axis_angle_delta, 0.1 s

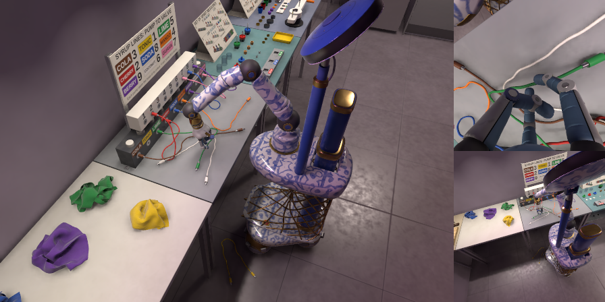R 422 175 915, -21 -16 -96, 77 58 -27, 26, tips 0 28 103, 15 9 147, -15 9 147. Base. Camera -143 1226 2169, 27 -62 -74, -92 -39 -1

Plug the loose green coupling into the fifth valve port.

position: 0.0 0.9 1.8; rotation: -0.07 0.14 -0.99 14.1; gripper: 2.6; index: 0.0 0.0 0.0; middle: 0.0 -0.1 0.0
